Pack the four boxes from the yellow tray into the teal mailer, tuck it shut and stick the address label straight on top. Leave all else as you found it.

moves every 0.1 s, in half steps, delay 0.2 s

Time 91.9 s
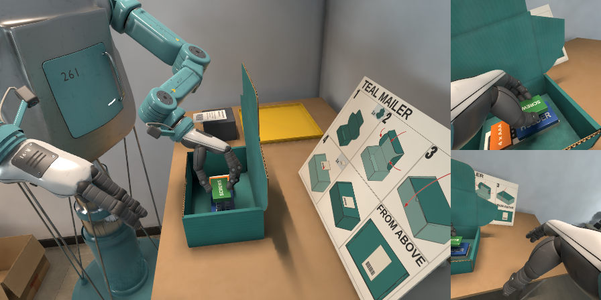C531 R452570335525592529586492449096t515488623i521606624m504606625e350550321 L488606386510590459401506490032t515477624i521433625m504428625e469560476

L501522502
L500512500
hold
Lt500488497m501508497
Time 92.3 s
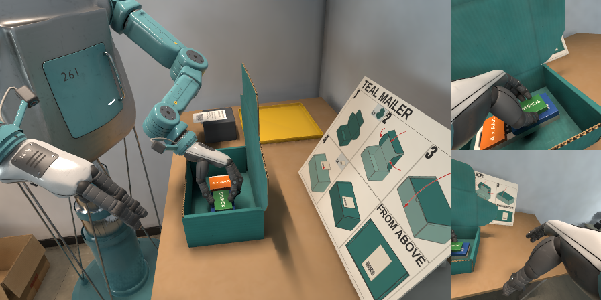C531 R452570335525592529586492449096t515488623i521606624m504606625e350550321 L488613386510590458401507490032t515477624i522432625m504428625e468562476

Lt501486497i499505499
Lt501485496i499506499m501509497
Lt500492499i499503500m500505499
L498502501t500499500i500501500m500501500
Lt500501500i500499500m500499500
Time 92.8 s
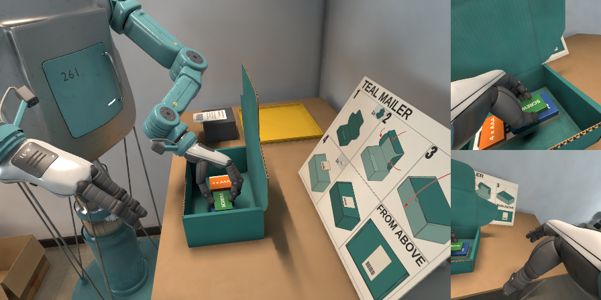C531 R452570335526592529586492449096t515488623i521606624m504606625e350550321 L488613386511590458401507490032t515477624i522432625m504428625e467562476

Lt500502500i500498500m500498500
Lt500502500i500497500m500498500
Lt500503500i500496500m500498500
L501498502t500507500i500490500m500494499
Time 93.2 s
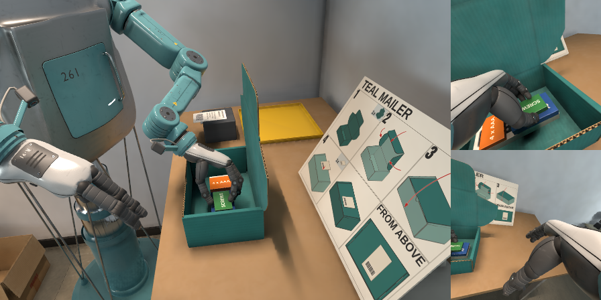C531 R452570335525592529586492449096t515488623i521606624m504606625e350550321 L488613386510590458401507490035t515479624i522432625m504425626e467562476

L501490502t500506500i500488500
L502472499i499489501m500497500
L502448499i499497500
L500430500m500501500e520474499
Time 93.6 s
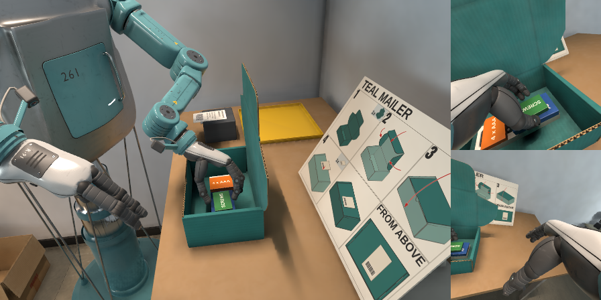C531 R452570335525592529586492449096t515488623i521606624m504606625e350550321 L488612387510590459401507490049t515485624i522421625m504420625e468562476

L500426500i500503500e523470496
L499436498e517474496
L500456500e509482495
L500476500e505490496
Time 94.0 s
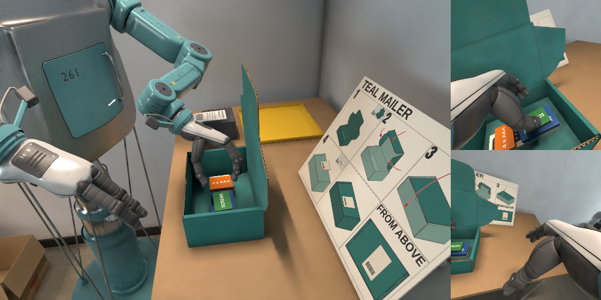C531 R452570335525592529586492449096t515488623i521606624m504606625e350550321 L488597387510590458401507490050t515486624i521420625m504420625e471557476

L500490500
hold
hold
hold
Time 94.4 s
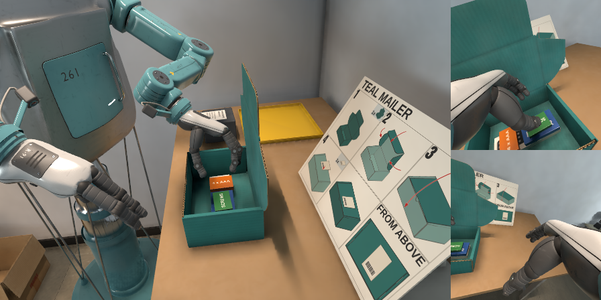C531 R452570335525592529586492449096t515488623i521606624m504606625e350550321 L488593387510590458401506490050t515486624i521421625m504421625e473554476

B499498502
B497491509
B494481519
B491470530
B488460540
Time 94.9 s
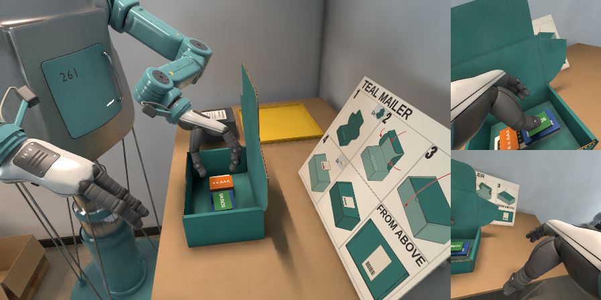C531 R453570335525592529587492451096t515488623i521606624m504606625e350550320 L488593387511590458401506488050t515486624i521421625m504421625e472554476

B486452548
B484446554
B483442558
B483439561
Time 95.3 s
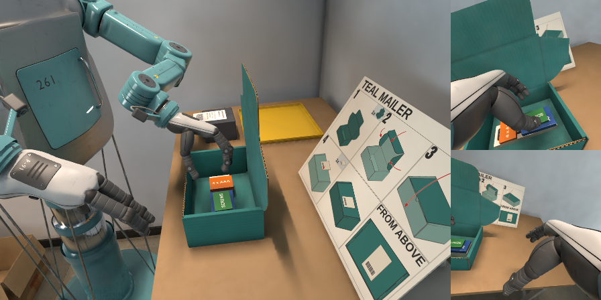C531 R455570329521592532593492463096t515488623i521606624m504606625e355550303 L483593386516590460403506475050t515486624i521421625m504421625e457554472

B483438562
B484439561
B484442558
B485447553
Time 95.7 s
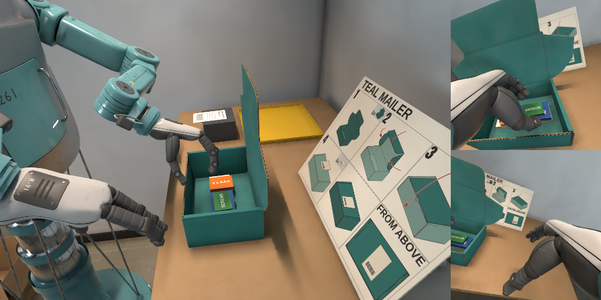C531 R460570322514592535598492481096t515488623i521606624m504606625e366550278 L477593383523590464410506458050t515486624i521421625m504421625e435554463

B487453546
B489462538
B491471529
B494481519
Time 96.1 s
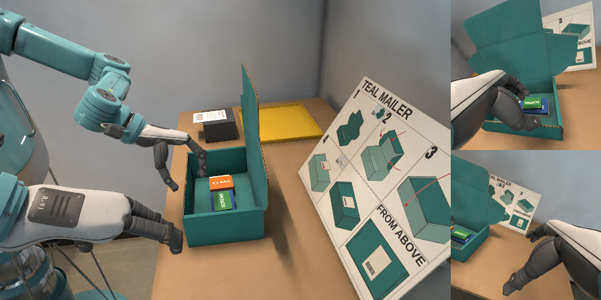C531 R465570316509592537600492497096t515488623i521606624m504606625e380550257 L472593379529590468417507444050t515486624i521421625m504421625e418554452

B497492509
hold
hold
hold
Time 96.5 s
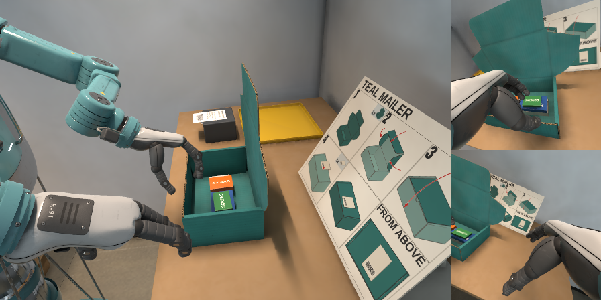C531 R467570315507592538600492502096t515488623i521606624m504606625e387550250 L471593378530590470420507440050t515486624i521421625m504421625e411554446

hold
hold
hold
R509502505t500501501i500499501m500498500 L502498512t500498500i500502500m500501500
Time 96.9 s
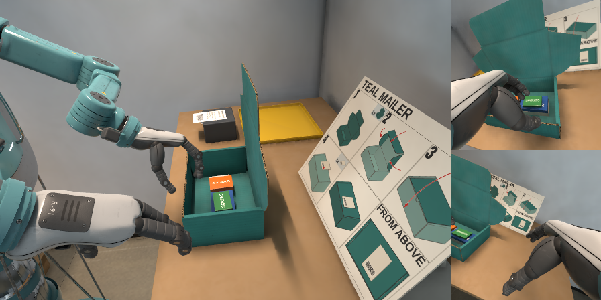C531 R467570315507592538600492501096t515488623i521606624m504606625e387550251 L471593378530590470420507440050t515486624i521421625m504421625e412554447

R520504512500502500500t500507501i500493501m500493500 L506494526500502500500t500495500i500505500m500505500
R541506523500506503500t500511501i500488501m500488500 L511490551501506502500
R558510535500508503500t500515501i500486501m500488500 L514486572500508503500t500495500i500505500m500505500
R572512542500508503500t500513500i500488500m500488500 L518484590500508503500t500496500i500505500m500505500e481476584
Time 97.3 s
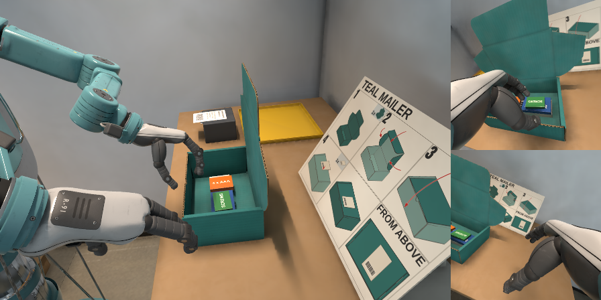C531 R470571317507592537600492500094t515492624i521601625m504602625e389550251 L472592382530590470420507441045t515483624i521424625m504423625e411554449

R578514546501510504500t500512500i500489500m500488500 L519480597500510503500t500496500e478468589
R582512551501510504500t500513500i500489500m500488500 L518478600500510503500t501500500i500501500m500500501e471468587
R583514553500510503500t500514500i500489500m500488500 L520480601500510503500t500495499i500503499m500501499e466470581
R584514550500510503500t500512500i500488500m500488500 L520478601500510503500t500499500i500501500m500501500e462466573
